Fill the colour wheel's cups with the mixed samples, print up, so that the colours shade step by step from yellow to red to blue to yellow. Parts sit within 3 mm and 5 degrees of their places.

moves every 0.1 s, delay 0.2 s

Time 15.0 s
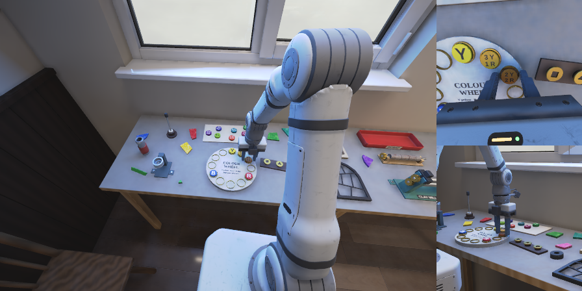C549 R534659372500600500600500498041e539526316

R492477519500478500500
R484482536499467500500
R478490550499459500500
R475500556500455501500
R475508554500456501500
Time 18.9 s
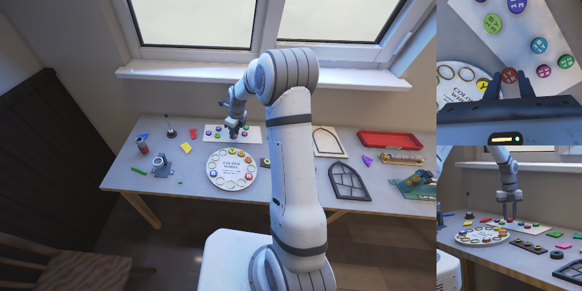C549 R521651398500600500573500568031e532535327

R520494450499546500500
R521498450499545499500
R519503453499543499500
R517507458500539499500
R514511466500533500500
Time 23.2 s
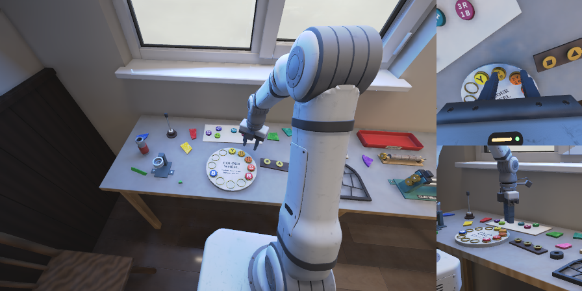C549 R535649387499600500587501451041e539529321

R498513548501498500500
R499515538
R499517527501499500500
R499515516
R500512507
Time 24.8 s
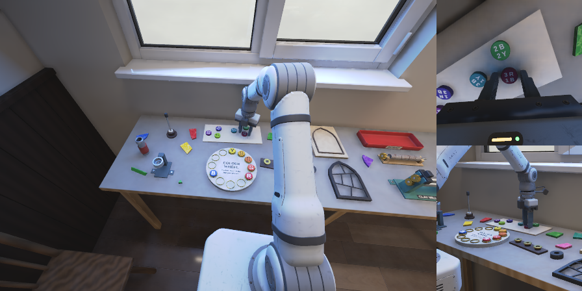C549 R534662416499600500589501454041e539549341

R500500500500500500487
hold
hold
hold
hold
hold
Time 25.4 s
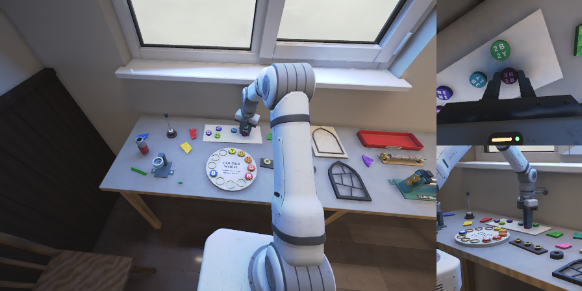C549 R534662416499600500589501454031e539549341

R500499500500500500496
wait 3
R500494500
R500487498
R499481491500498500500
R498479482500497500500
R496480469500495500500
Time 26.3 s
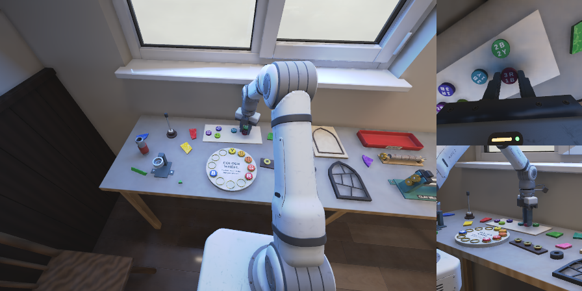C549 R534657414499600500589501455031e539546338

R493482456500494500500
R492486446499494500500
R492489441499494500500
R491493439499493500500
R490496439499493500500
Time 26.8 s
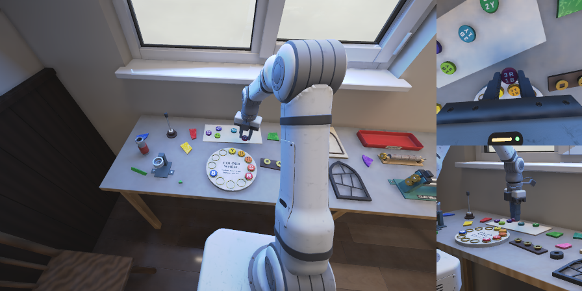C549 R531649390499600500593501464031e537529320

R491499439499493500500
R492501439500493500500
R492504443500493500500
R492507448499494500500
R494511458499495500500
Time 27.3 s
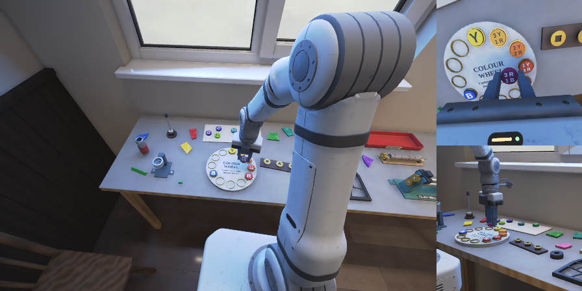C549 R527649361500600501597501476031e536519304

R495513468499496500500
R497513480
R498511490500498500500
R500507496
hold
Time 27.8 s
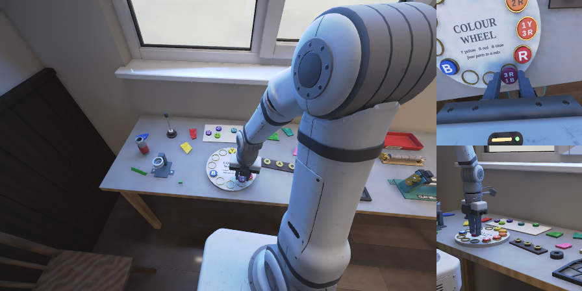C549 R524655343500600500599500483031e535516296

hold
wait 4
R499504501
R499508501
R499508500
R500506499
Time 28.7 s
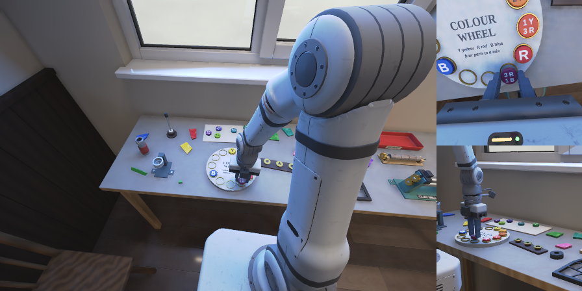C549 R524657342500600500599500484031e534517298

R500504500
R500503500
hold
hold
R500500500
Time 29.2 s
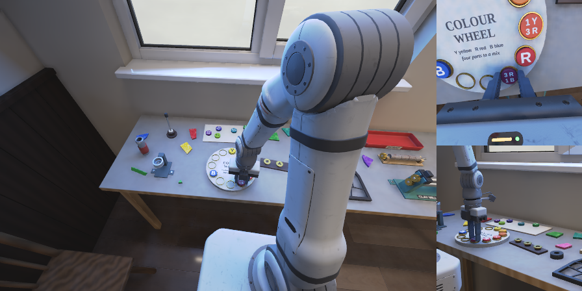C549 R524660342500600500599500484031e533519301

hold
R500500500500500500510
hold
hold
hold
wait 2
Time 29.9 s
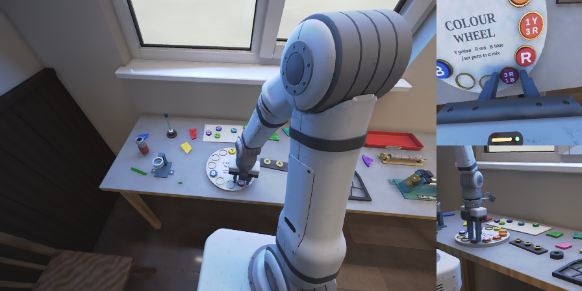C549 R524660342500600500599500484041e533519302

R500494500
R500487502
R496481509500496501500
R491480519500491501500
R483483534500486500500
R477487546500482500500
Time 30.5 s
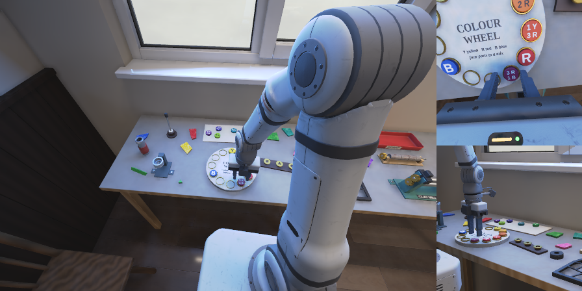C549 R522653346499600500600501490041e534517297

R473492555500480500500
R471496560500479500500
R470499562500479500500
R470501561500479500500
R470504561500478500500
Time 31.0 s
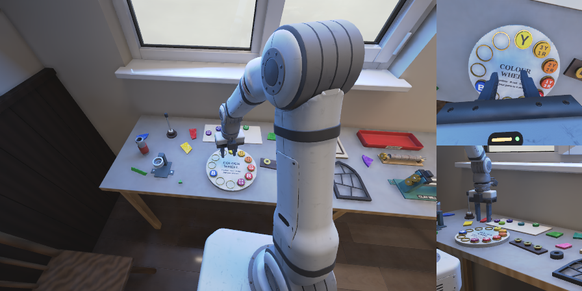C549 R507649376500600499596500527041e527525313

R470507560501478501500
R472510557501480501500
R475511552501482501500
R479514543501485500500
R484516533501488500500
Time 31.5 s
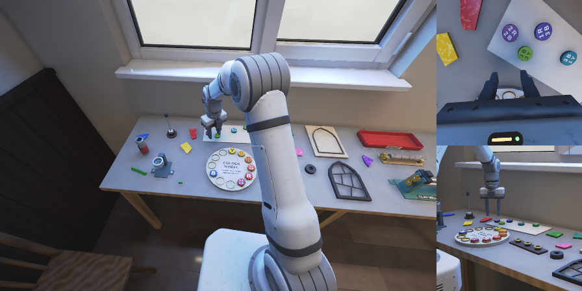C549 R493652404500600499581501559041e519540329

R490515520500491501500
R495512510500494501500
R498507504501497500500
hold
hold
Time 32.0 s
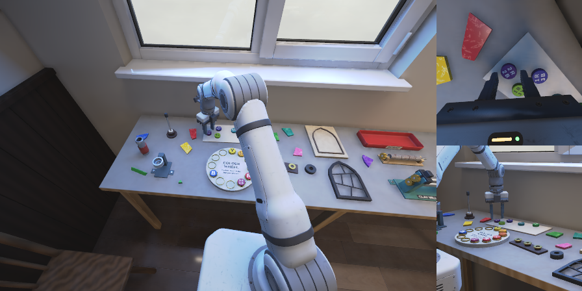C549 R486659417500600499569501573041e514556341

hold
hold
R500503500
R499506500
R499506500
R499503500
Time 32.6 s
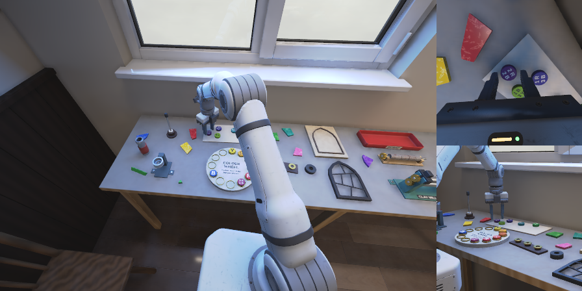C549 R486660417500600500568500573041e514557341

R500502500
R500501500
hold
R500499500500500500487
hold
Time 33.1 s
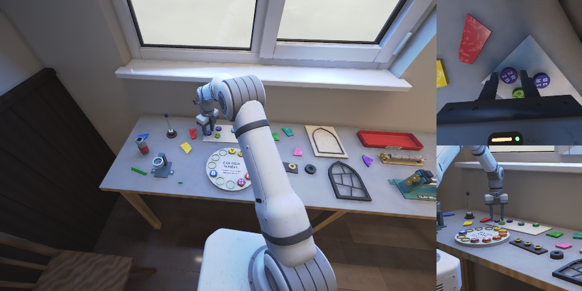C549 R486662417500600500568500573041e514557341

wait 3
R500500500500500500496
hold
hold
R500494499
R501487498
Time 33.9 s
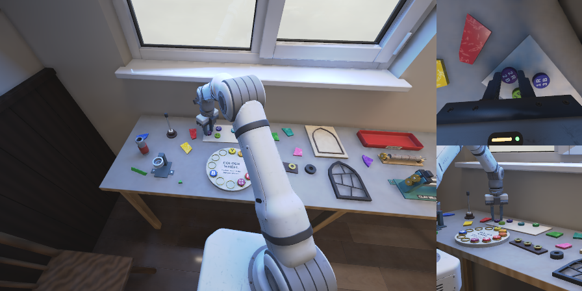C549 R486662417500600500568500573031e513557342

R503481491500499500500
R506478481500498500500
R511479466500498500500
R516482453500497500500
R519486443499496500500
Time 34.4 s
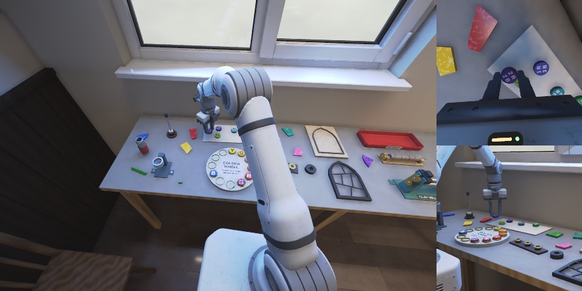C549 R489653409500600500567500574031e516546334

R521490439499496500500
R522494437499496500500
R522496436499496500500
R521498436499496500500
R521501437499496500500
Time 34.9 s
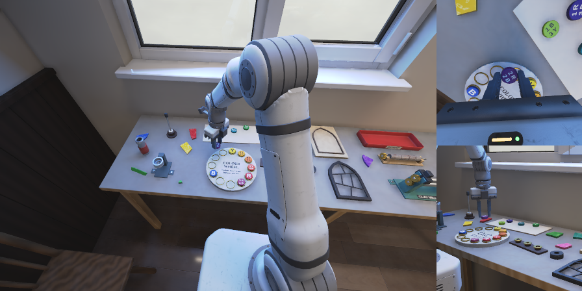C549 R499648380499600500562500579031e522529317

R520504441499496499500
R519507446500496499500
R515511455500497500500
R512513465499498500500
R507513479499498500500
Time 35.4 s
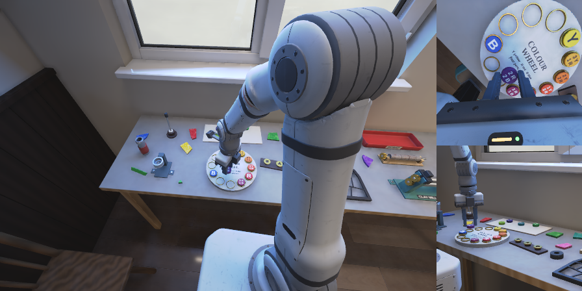C549 R510650348500600500556500583031e529518298

R503511490
R501507496
hold
hold
hold
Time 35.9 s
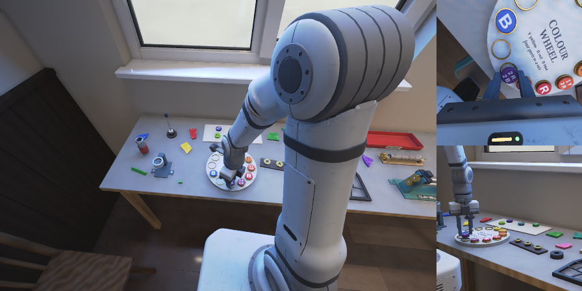C549 R512656340500600499554501584031e529517297

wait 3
R500503500
R500506499
R500507499
R500506500
R500504500
R500503500
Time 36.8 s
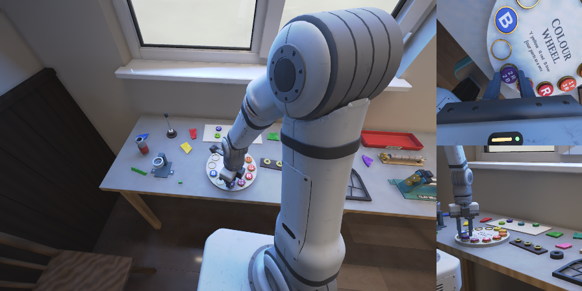C549 R513658340500600499554501584031e528518299

hold
hold
hold
hold
R500501500
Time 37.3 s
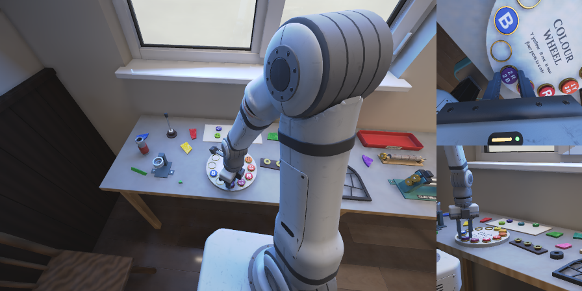C549 R512659340500600499554501584031e528519300

hold
hold
hold
R500500500
hold
hold
hold
R500500500500500500510
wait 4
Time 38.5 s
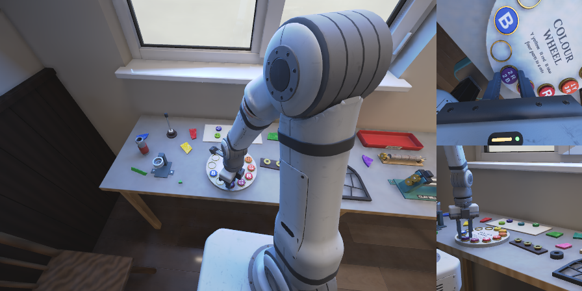C549 R512659340500600499554501584037e528519300

hold
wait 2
R500494500
R500487501
R499483508501502501500
R497482518502503502500
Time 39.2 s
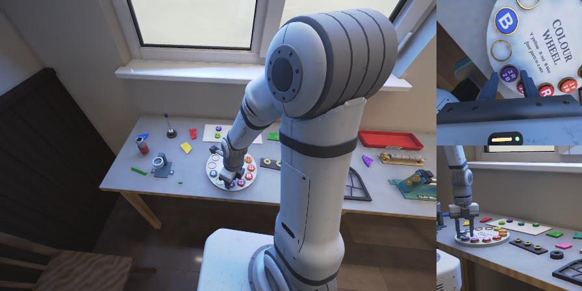C549 R512657340500600499554501584041e529517298

R495484533502505503500
R493487545502506504500
R492492554503507504500
R492495558503508504500
R491497559503508503500
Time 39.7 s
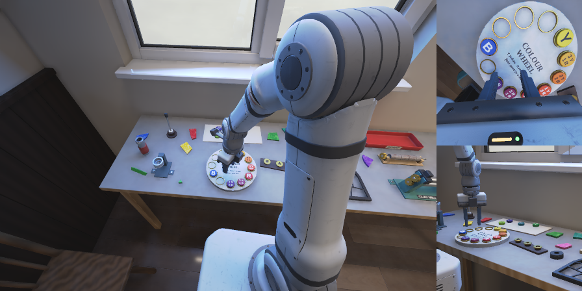C549 R509649359494600504562501578041e530519301

R491499560503508503500
R491502560504508503500
R492503560503508502500
R492505559503508501500
R491508558502508501500
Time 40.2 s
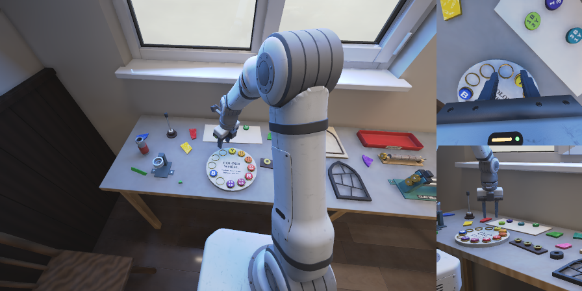C549 R505649389490599509572501569041e528527315

R492510555502508501500
R493512550502507501500
R494513541502506501500
R495514531501505500500
R497514519501503500500
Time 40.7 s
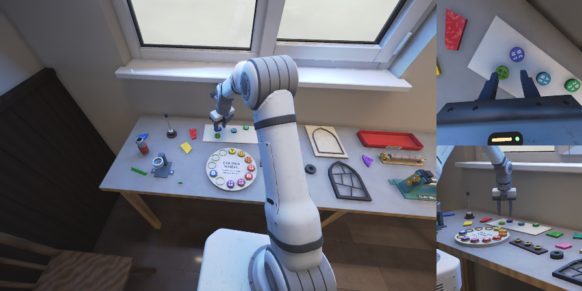C549 R500653418490599513581501559041e525543334

R498512509501502500500
R499506503
hold
hold
hold
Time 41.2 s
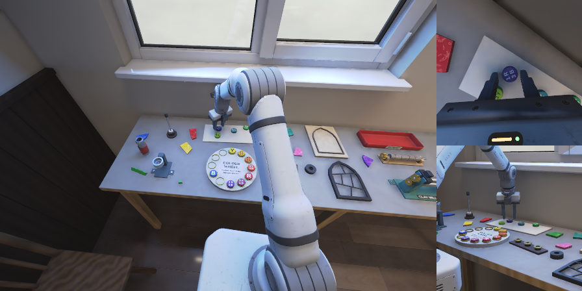C549 R499659425490598514584500555041e523552341

R501503500
R501507500
R501507500
R500504500
R500501500
hold
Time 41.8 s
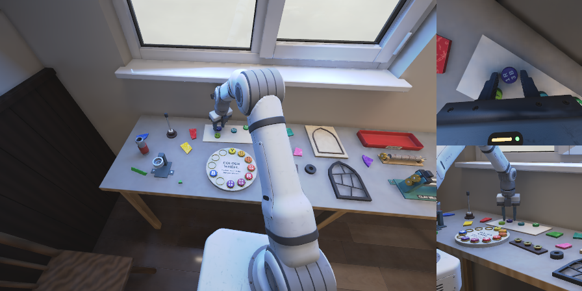C549 R499661425490598514584500555041e523553341

R500500500500500500487
hold
hold
hold
hold
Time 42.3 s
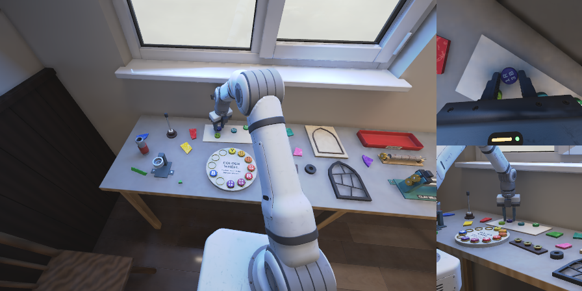C549 R499662425490598514584500555031e523553342

hold
R500493500500500500496
R500487499500502500500
R500482493500509500500
R501482486500517500500
R501482475500527500500
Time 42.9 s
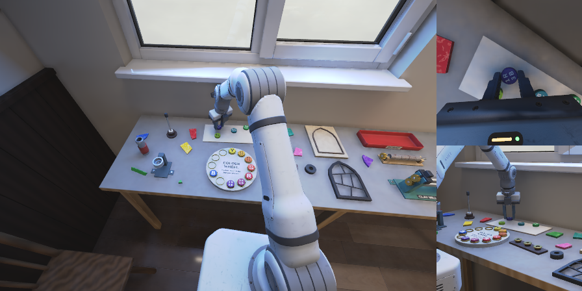C549 R499658425491598515585500552031e523552341

R500484464500534500500
R500487456500538499500
R501489452500541499500
R501492451500543500500
R501494450499543500500
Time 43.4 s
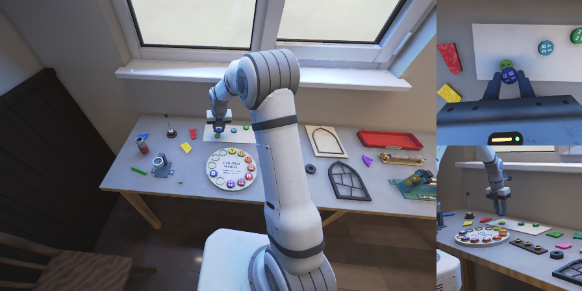C549 R500649405502598518599500489031e522535325

R501496450499543500500
R501497450500543500500
R501498450500543499500
R501500450500544499500
R501502451500544500500
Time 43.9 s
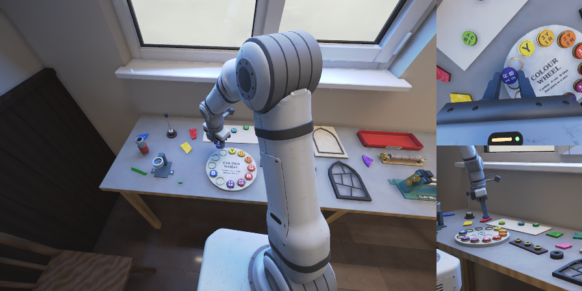C549 R501647378514598511562501421031e520525310

R501504451500543500500
R501506453500540500500
R501508458500537500500
R501510466500531500500
R501512474499525500500
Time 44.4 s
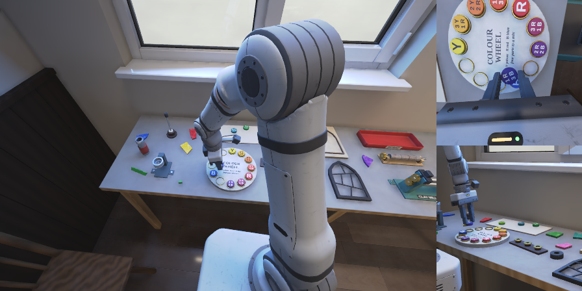C549 R501650352518598499490501401031e520521301

R500512484499518500500
R500510493500512500500
R500505497500506500500
R500501499
hold
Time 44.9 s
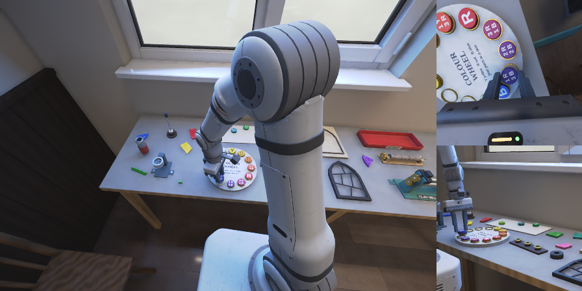C549 R502656344516598493460500408031e518522302

hold
hold
R500500500
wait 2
R500504499
R500508498
R500508499
R500506500
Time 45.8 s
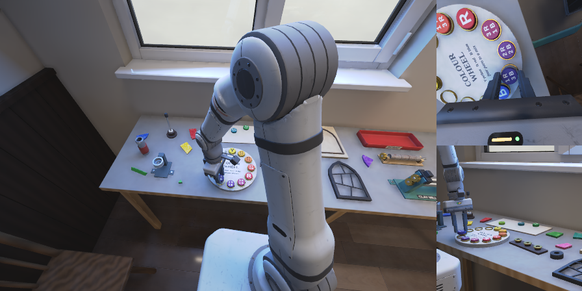C549 R501657344516598493460500408031e518522304

R500505500
R500503500
R500501500
hold
hold
